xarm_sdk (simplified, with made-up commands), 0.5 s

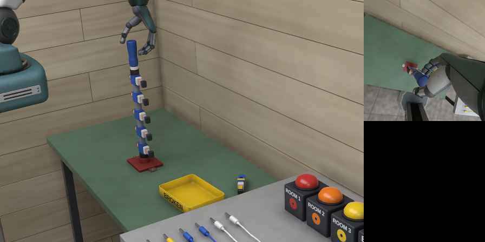R 541 262 1123, -54 27 -80, 71 -36 -60, 51, tips 15 14 124, 21 80 125, 4 79 125. Base. Camera -279 -1469 1600, 46 81 -37, 85 -52 -8
arm.set_servo_cartesian([540.9, 262.5, 1123.1, -142.8, 0.2, 63.5])
arm.set_gripper_position(449)
arm.move_thumb(15.3, 13.8, 124.4)
arm.move_index(20.7, 79.8, 125.4)
arm.move_middle(3.9, 79.1, 125.0)
base.move(0.0, 0.0, 0.0)

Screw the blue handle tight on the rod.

arm.set_servo_cartesian([539.5, 264.3, 1122.8, -143.1, -0.2, 130.7])
arm.set_gripper_position(451)
arm.move_thumb(15.1, 13.7, 124.4)
arm.move_index(21.5, 80.2, 125.3)
arm.move_middle(4.0, 79.2, 124.9)
base.move(0.1, 0.0, 0.0)
